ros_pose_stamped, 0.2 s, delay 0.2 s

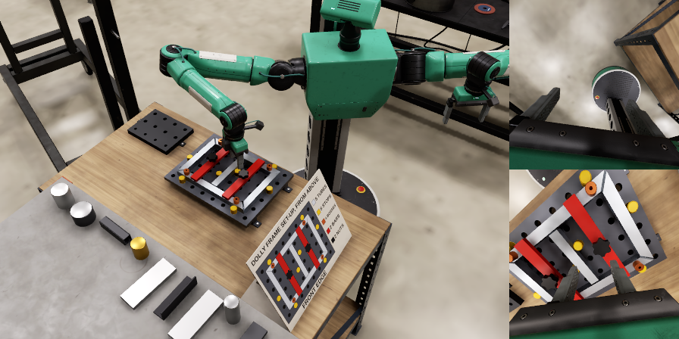R 354 -433 163, 0 0 -100, 91 42 0, 52. L 383 333 331, 0 0 -100, 0 -100 0, 110. Base. Camera 1555 -395 1411, -68 2 -74, 5 100 -3
right_pose: {position: {x: 0.3542, y: -0.4327, z: 0.1631}, orientation: {x: 0.538, y: 0.843, z: -0.002, w: 0.000}}
right_gripper: {position: 0.0523}
left_pose: {position: {x: 0.3828, y: 0.3329, z: 0.3313}, orientation: {x: 1.000, y: 0.000, z: 0.002, w: 0.001}}
left_gripper: {position: 0.1100}
base: {forward: 0.0000, left: 0.0000, turn_left: 0.000}

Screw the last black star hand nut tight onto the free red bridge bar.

right_pose: {position: {x: 0.3183, y: -0.5134, z: 0.1915}, orientation: {x: 0.447, y: 0.895, z: -0.002, w: 0.000}}
left_pose: {position: {x: 0.3821, y: 0.3333, z: 0.3315}, orientation: {x: 1.000, y: 0.000, z: 0.002, w: 0.001}}
